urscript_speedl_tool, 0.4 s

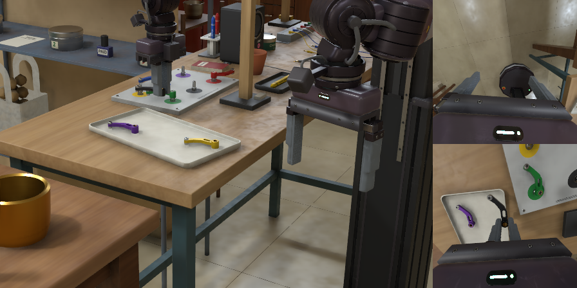R -115 504 1562, 0 100 0, 68 0 73, 15. L 160 396 893, 0 100 0, -71 0 70, 110. Base. Camera 578, 1 38 93, 100 -2 0

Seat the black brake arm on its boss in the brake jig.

speedl(in_tool([0.080, 0.194, -0.027, 0.01, 0.01, 0.02]), a=5) # right
rq_move(255) # right
speedl(in_tool([-0.001, 0.000, -0.001, 0.00, 0.00, 0.00]), a=5) # left
rq_move(0) # left
set_base([0.000, 0.000, 0.000])
